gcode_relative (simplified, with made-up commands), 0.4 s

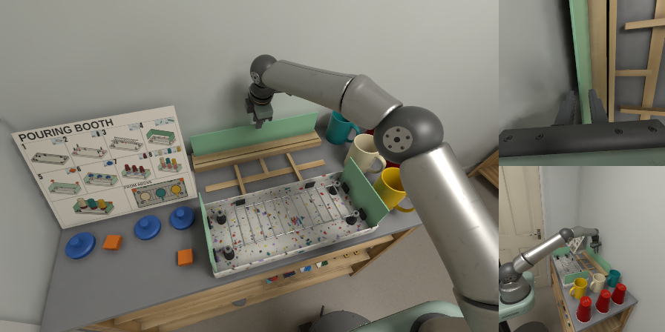R 755 198 139, 24 0 -97, -97 1 -24, 20. Base. Camera 162 392 682, 60 -16 -78, -28 -96 -1

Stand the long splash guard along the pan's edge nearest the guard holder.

G91 G1 X1.8 Y0.0 Z-6.0
